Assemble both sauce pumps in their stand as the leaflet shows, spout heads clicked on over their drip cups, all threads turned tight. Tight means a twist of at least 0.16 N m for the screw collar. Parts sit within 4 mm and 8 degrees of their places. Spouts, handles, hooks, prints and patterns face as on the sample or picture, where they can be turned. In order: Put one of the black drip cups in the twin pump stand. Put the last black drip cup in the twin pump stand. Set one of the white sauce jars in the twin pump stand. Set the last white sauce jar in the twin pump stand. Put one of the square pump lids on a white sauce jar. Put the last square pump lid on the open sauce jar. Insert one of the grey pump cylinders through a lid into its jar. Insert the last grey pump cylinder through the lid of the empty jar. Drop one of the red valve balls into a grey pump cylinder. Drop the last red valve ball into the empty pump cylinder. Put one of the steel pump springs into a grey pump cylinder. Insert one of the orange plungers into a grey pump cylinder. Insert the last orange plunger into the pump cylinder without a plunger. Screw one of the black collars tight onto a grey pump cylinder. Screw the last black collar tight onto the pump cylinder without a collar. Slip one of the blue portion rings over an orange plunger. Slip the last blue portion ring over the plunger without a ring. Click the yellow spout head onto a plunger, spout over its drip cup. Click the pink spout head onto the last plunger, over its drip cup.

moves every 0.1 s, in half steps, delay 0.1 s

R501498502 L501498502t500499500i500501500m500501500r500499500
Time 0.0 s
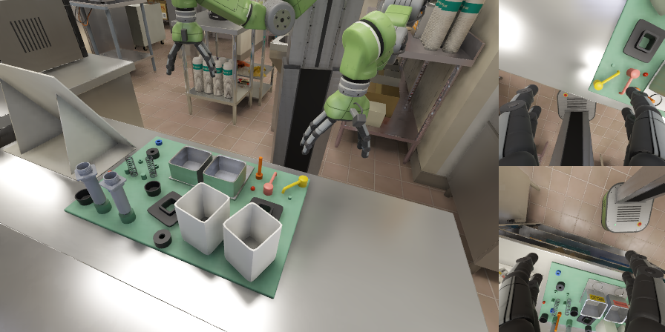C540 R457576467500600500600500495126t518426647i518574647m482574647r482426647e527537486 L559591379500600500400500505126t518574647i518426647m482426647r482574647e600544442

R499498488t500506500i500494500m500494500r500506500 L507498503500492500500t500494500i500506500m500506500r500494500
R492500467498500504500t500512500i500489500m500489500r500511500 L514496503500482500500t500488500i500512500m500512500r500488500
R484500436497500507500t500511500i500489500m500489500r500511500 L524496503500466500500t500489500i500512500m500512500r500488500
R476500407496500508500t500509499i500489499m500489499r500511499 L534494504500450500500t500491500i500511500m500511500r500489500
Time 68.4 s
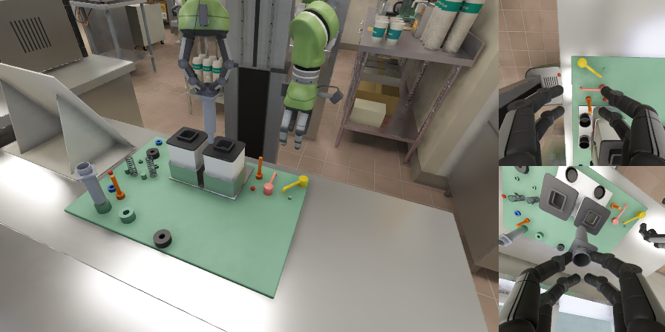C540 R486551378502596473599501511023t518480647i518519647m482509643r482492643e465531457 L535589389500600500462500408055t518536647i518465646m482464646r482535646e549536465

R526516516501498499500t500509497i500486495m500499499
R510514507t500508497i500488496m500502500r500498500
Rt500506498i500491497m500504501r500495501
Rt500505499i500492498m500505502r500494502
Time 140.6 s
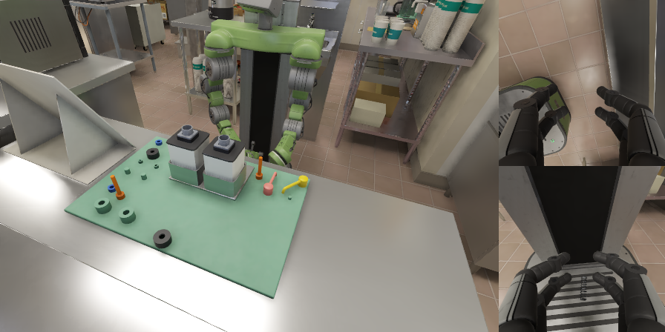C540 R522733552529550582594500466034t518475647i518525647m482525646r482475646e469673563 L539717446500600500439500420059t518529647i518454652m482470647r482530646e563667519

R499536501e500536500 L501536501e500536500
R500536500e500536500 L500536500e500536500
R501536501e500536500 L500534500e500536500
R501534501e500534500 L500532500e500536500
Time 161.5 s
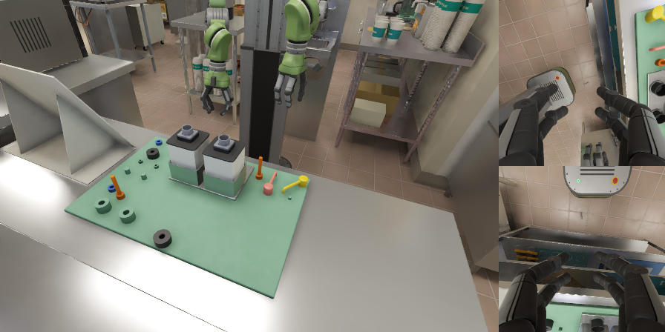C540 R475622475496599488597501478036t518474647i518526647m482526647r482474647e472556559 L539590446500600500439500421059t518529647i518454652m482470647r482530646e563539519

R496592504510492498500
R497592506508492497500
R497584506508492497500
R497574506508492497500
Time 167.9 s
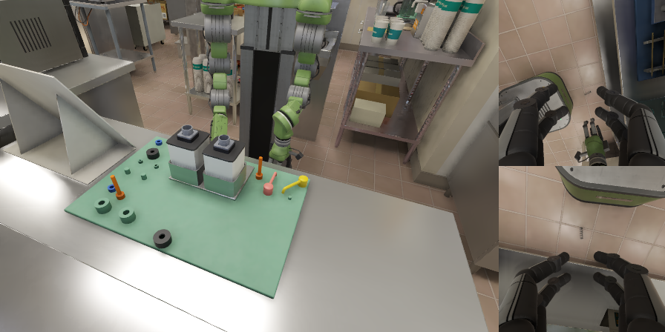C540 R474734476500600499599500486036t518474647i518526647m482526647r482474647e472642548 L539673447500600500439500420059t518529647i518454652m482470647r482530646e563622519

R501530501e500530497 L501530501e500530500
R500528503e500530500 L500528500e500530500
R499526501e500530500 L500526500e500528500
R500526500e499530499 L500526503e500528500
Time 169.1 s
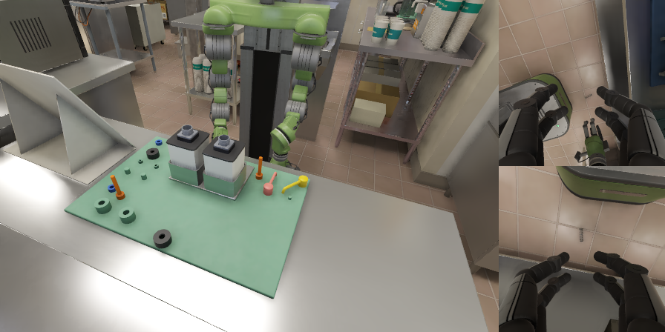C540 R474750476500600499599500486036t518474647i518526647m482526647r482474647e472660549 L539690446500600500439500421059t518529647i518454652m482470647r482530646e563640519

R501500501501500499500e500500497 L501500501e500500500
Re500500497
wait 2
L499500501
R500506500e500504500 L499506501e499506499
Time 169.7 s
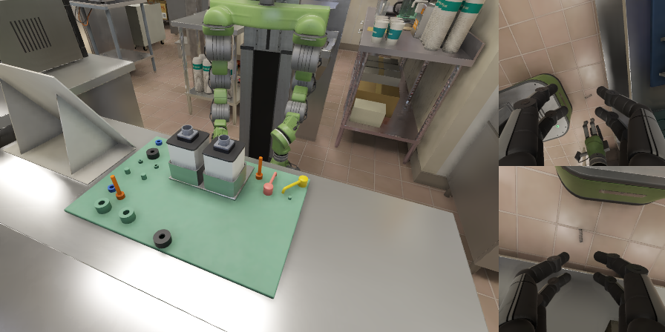C540 R474750476500600500599500486036t518474647i518526647m482526647r482474647e472660549 L539690447500600500439500420059t518529647i518454652m482470647r482530646e563640519

R500514500e500514500 L500514500e500514497
R499524501e500524503 L501522501e501524499
R499530501e500528500 L501530501e500530500
R500538500e500528497 L500538503e501534501
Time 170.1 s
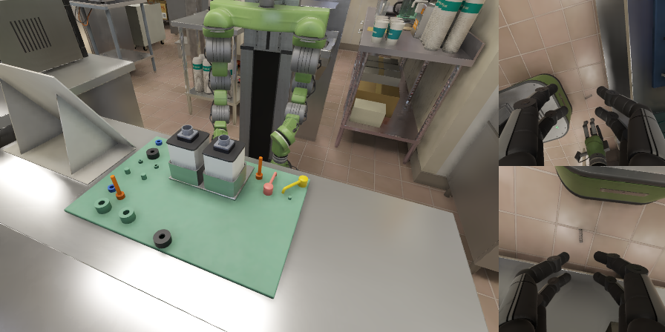C540 R474754476500600500599500486036t518474647i518526647m482526647r482474647e472664549 L539694447500600500439500421059t518529647i518454652m482470647r482530646e563644519

R500536500e500530497 L499536501e500532500
R501534501e500530500 L500534500e500532500
R500530500e500530500 L501530501e500530500
R500528500e500530500 L501528501e500530500
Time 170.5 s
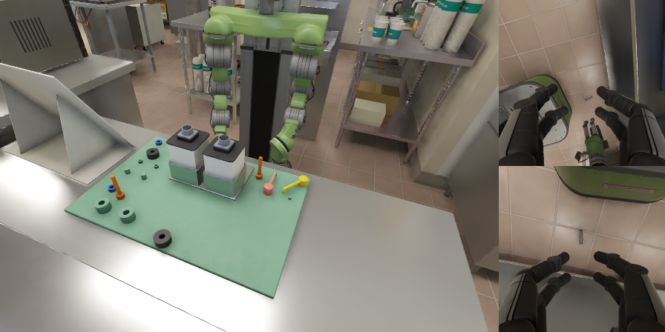C540 R474761476500600500599500486036t518474647i518526647m482526647r482474647e472669548 L539701447500600500439500421059t518529647i518454652m482470647r482530646e563649519

R500528500e500530500 L500530500e500530500
R501530501e500530500 L500530500e500530500
R500528500e500530500 L500528503e500530500
R500530500e500530500 L500528503e500532500
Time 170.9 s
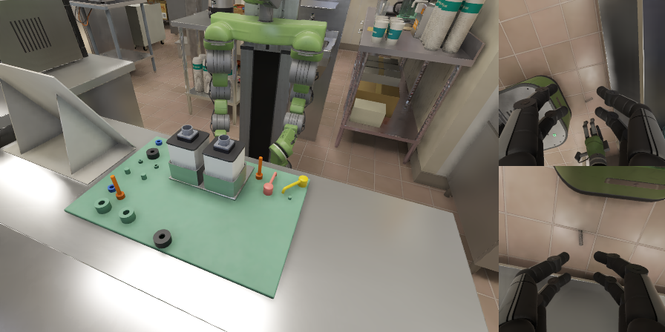C540 R474768476500600500599500486036t518474647i518526647m482526647r482474647e472677548 L539708446500600500439500421059t518529647i518454652m482470647r482530646e563657519

R499530501e500530500 L499530501e500532497
R499528501e500530503 L500528500e500530500
R500528500e501530501 L500528500e500528500
R501530501e500530500 L501528501e500530500
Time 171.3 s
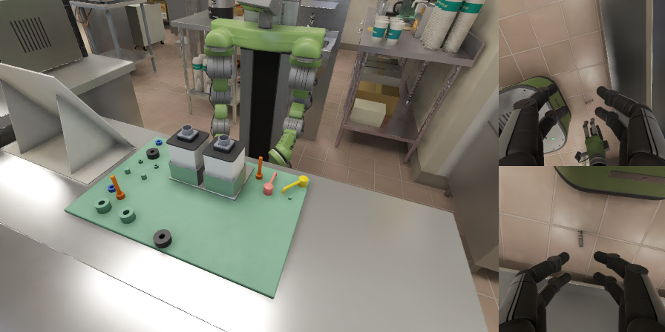C540 R474774476500600500599500486036t518474647i518526647m482526647r482474647e472682548 L539714447500600500439500421059t518529647i518454652m482470647r482530646e563662519

R500530500e500530500 L501530501e500530500
R500530500e500530500 L500530500e500530500
R500528500e500530500 L499530501e500530500
R501530501e500530500 L499530501e500530500
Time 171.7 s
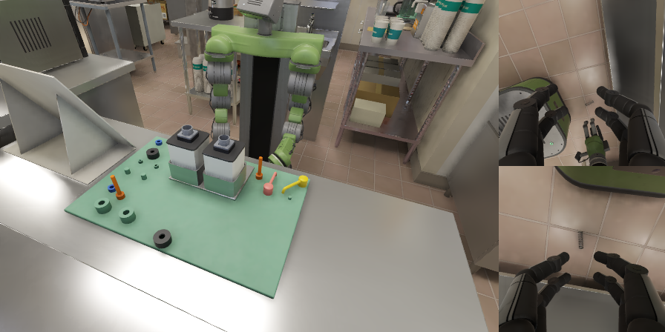C540 R474781476500600500599500486036t518474647i518526647m482526647r482474647e472690548 L539721447500600500439500421059t518529647i518454652m482470647r482530646e563670519

R500530500e500530500 L501530501e500532500
R500530500e500530500 L501530501e500532500
R500526500e500530503 L500526500e500530500
R500526500e500530503 L500526500e500528500
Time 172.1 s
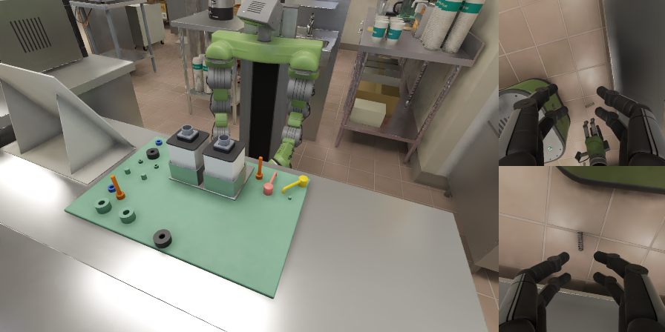C540 R474787476500600500599500486036t518474647i518526647m482526647r482474647e472696548 L539728447500600500439500420059t518529647i518454652m482470647r482530646e563677519

R500528500e500530500 L500528500e500530500
R500530500e500530500 L500530503e500530500
R500530500e500530500 L499528501e500530500
R500528500e500530503 L500528500e500532497
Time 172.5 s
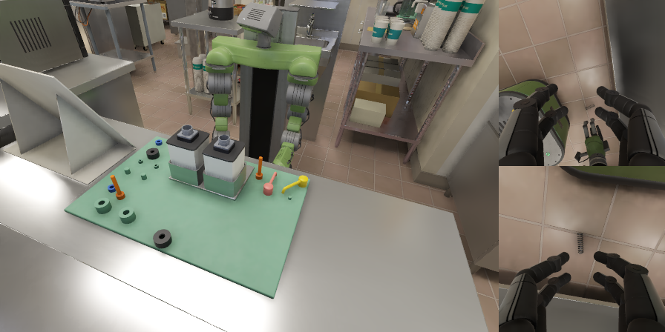C540 R474794476500600500599500486036t518474647i518526647m482526647r482474647e472703548 L539734447500600500439500421059t518529647i518454652m482470647r482530646e563683519

R500532500e500530500 L500532500e500532500
R499530501e500530500 L501530501e500530500
R500528500e500528500 L501528501e500530500
R501530501e500528500 L500530500e501532499
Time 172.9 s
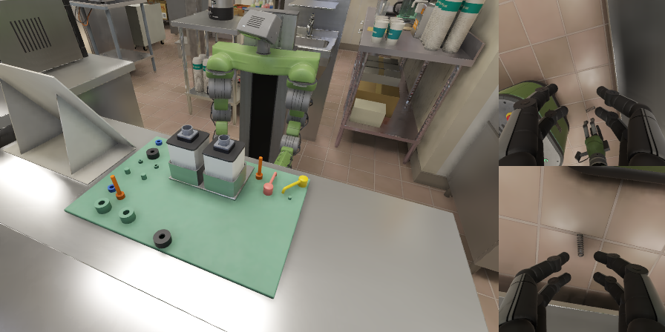C540 R474800476500600500599500486036t518474647i518526647m482526647r482474647e472709548 L539740447500600500439500421059t518529647i518454652m482470647r482530646e563690519

R501528501e500530503 L500528500e500530497
R500528500e500530503 L499528501e500528500
R500528500e500530500 L500528503e500528500
R500528500e500530500 L501528501e500530500
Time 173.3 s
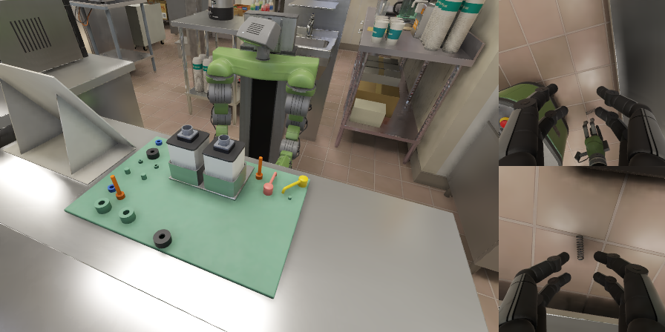C540 R474807476500600500599500486036t518474647i518526647m482526647r482474647e472716548 L539747447500600500439500421059t518529647i518454652m482470647r482530646e563696519

R500530500e500530500 L500528500e500530500
R500528500e500530503 L500528500e500530497
R500530500e500530500 L500530500e500530500
R500530500e500530503 L500530500e500532500
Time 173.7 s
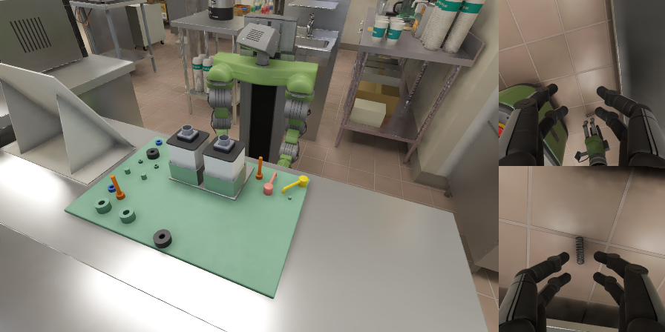C540 R474813476500600500599500486036t518474647i518526647m482526647r482474647e472722548 L539753447500600500439500421059t518529647i518454652m482470647r482530646e563702519

R500528500e500530500 L500528500e500530500
R500524500e500528503 L501524501e499528499
R500516500e500526506 L500516503e500524497
Re500516506 Le500514497
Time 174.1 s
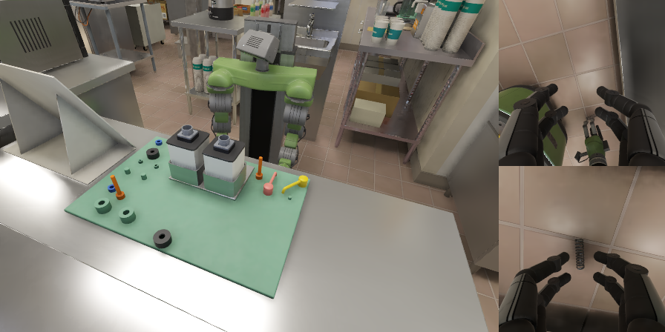C540 R474819476500600500599500486036t518474647i518526647m482526647r482474647e472728548 L539759447500600500439500420059t518529647i518454652m482470647r482530646e563708519

L500500500
R500500500
hold
hold
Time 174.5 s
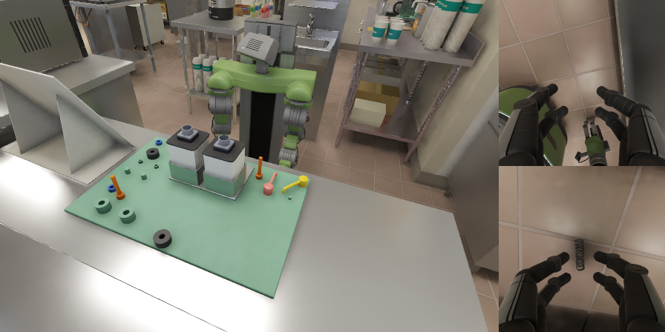C540 R474819476500600500599500486036t518474647i518526647m482526647r482474647e472729549 L539759447500600500439500421059t518529647i518454652m482470647r482530646e563709519

R494502497t500502500i500498500m500498500r500502500
R491506497499498501500t500504499i500496499m500496499r500504499
R494512497t500508498i500490498m500490498r500510498
R499520499t500501500i500499500m500499500r500501500
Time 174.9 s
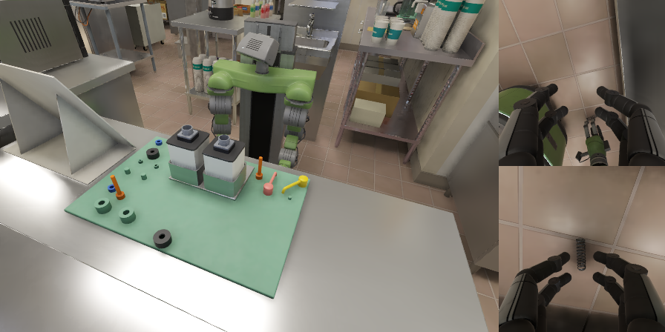C540 R473820476500600499599500487031t518477647i518524646m482523646r482477646e472729548 L539759447500600500439500421059t518529647i518454652m482470647r482530646e563709519

R500534500
R499546501
R500544500500500500500
R500534500t500499500
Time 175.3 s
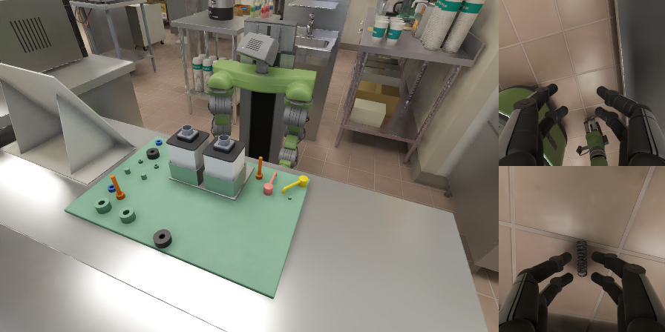C540 R473828476500600500599500487030t518477647i518523646m482523646r482477646e472730544 L539759447500600500439500421059t518529647i518454652m482470647r482530646e563709519

R500522500
R500514500
R500510500
R500508500
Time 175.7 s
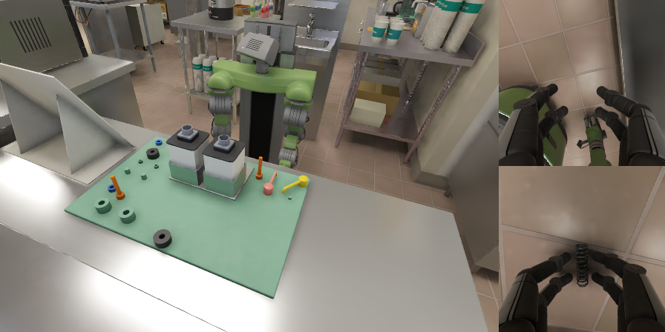C540 R473833476500600500599500487031t518476647i518523646m482523646r482477646e472730542 L539759447500600500439500421059t518529647i518454652m482470647r482530646e563709519

R500506500
R500506500
hold
hold
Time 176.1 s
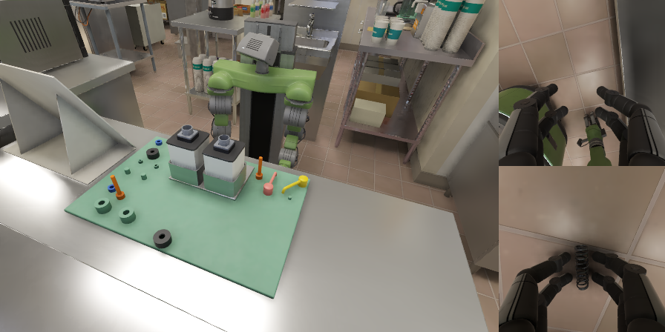C540 R473834476500600500599500487031t518476647i518523646m482523646r482477646e472730541 L539759447500600500439500421059t518529647i518454652m482470647r482530646e563709519

Rt500503500i500498500m500498500r500502500
R501500501t500505500i500496500m500496500r500504500
hold
Rt500505500i500496500m500496500r500505500
Rt500506499i500496500m500496500r500504500
Rt500506499i500496500m500496500r500504500
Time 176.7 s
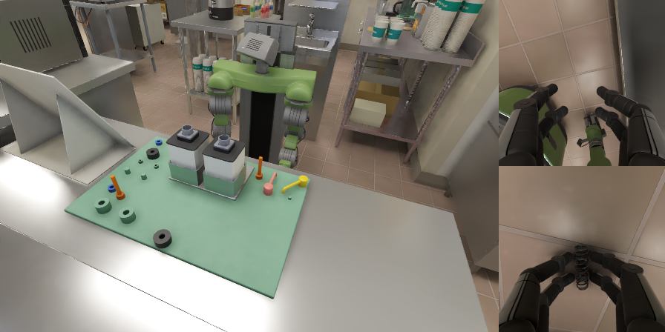C540 R473834476499600500599501487022t518481647i518519646m482519646r482481646e472730542 L539759447500600500439500421059t518529647i518454652m482470647r482530646e563709519

Rt500504500i500496500m500496500r500503500
Rt500502499i500496499m500496499r500505499
Rt500505498i500491497m500491497r500510497
Rt500508496i500487495m500488495r500513495
